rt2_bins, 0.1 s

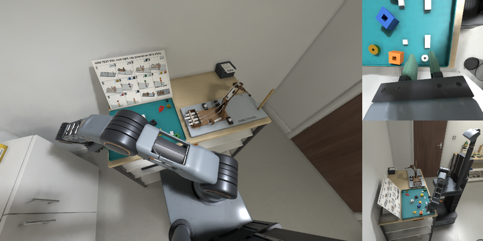R 385 408 61, 6 -42 -91, -99 -14 0, 28. Base. Camera 8 145 682, 54 -17 -82, -30 -95 0

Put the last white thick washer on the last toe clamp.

0 128 127 124 128 128 128 180 128 128 128
